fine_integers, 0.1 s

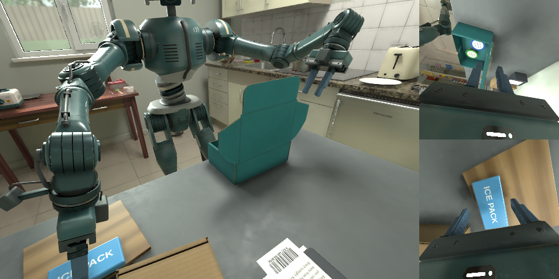R 613 -476 855, 7 -26 -96, -100 -1 -6, 92. L 578 218 1042, -1 -50 -87, 100 0 -2, 32. Base. Camera 925 -370 1203, -76 45 -47, 52 85 -4
61311,-47564,85550,21137,-21087,3446,9165,57773,21791,104182,19304,19396,-5302,3176,0,0,0

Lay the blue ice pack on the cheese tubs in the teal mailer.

61308,-47563,83249,21135,-21100,3485,9165,57762,21791,104195,19301,19408,-5288,3176,-12,24,1
